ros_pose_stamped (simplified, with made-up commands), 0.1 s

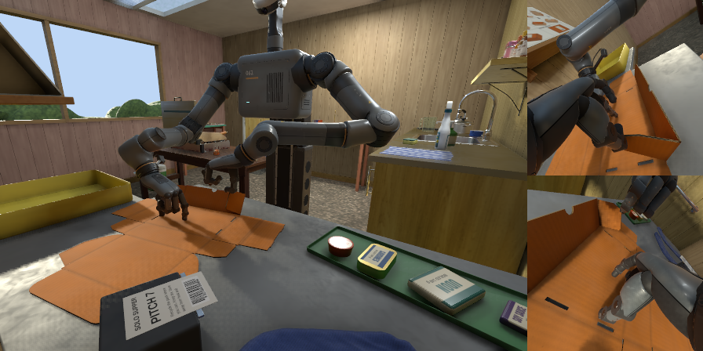R 538 -76 19, 1 1 -100, -12 99 1, 45, tips 19 4 124, 27 89 125, 6 44 75, -13 41 66. L 446 33 95, 9 -24 -97, -34 90 -26, 27, tips 18 -17 107, 27 -76 109, 6 -44 75, -13 -40 66. Base. Camera 964 526 339, -82 -51 -27, -53 85 1
right_pose: {position: {x: 0.5384, y: -0.0763, z: 0.0186}, orientation: {x: -0.061, y: 0.998, z: 0.003, w: 0.007}}
right_gripper: {position: 0.0451}
right_thumb: {thumb_x: 0.0191, thumb_y: 0.0044, thumb_z: 0.1236}
right_index: {index_x: 0.0274, index_y: 0.0886, index_z: 0.1251}
right_middle: {middle_x: 0.0056, middle_y: 0.0435, middle_z: 0.0747}
right_ring: {ring_x: -0.0131, ring_y: 0.0405, ring_z: 0.0665}
left_pose: {position: {x: 0.4462, y: 0.0327, z: 0.0953}, orientation: {x: -0.177, y: 0.975, z: -0.129, w: 0.023}}
left_gripper: {position: 0.0265}
left_thumb: {thumb_x: 0.0176, thumb_y: -0.0169, thumb_z: 0.1071}
left_index: {index_x: 0.0266, index_y: -0.0759, index_z: 0.1089}
left_middle: {middle_x: 0.0056, middle_y: -0.0439, middle_z: 0.0745}
left_ring: {ring_x: -0.0131, ring_y: -0.0402, ring_z: 0.0663}
base: {forward: 0.0000, left: 0.0000, turn_left: 0.000}

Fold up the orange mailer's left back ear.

right_pose: {position: {x: 0.5362, y: -0.0804, z: -0.0009}, orientation: {x: -0.054, y: 0.999, z: 0.000, w: 0.003}}
right_gripper: {position: 0.0503}
right_thumb: {thumb_x: 0.0238, thumb_y: 0.0003, thumb_z: 0.1236}
right_index: {index_x: 0.0273, index_y: 0.0913, index_z: 0.1250}
right_middle: {middle_x: 0.0056, middle_y: 0.0435, middle_z: 0.0749}
right_ring: {ring_x: -0.0132, ring_y: 0.0405, ring_z: 0.0666}
left_pose: {position: {x: 0.4794, y: 0.0736, z: 0.0920}, orientation: {x: -0.204, y: 0.973, z: -0.109, w: 0.018}}
left_gripper: {position: 0.0266}
left_thumb: {thumb_x: 0.0172, thumb_y: -0.0167, thumb_z: 0.1076}
left_index: {index_x: 0.0272, index_y: -0.0760, index_z: 0.1090}
left_middle: {middle_x: 0.0056, middle_y: -0.0446, middle_z: 0.0750}
left_ring: {ring_x: -0.0131, ring_y: -0.0401, ring_z: 0.0663}
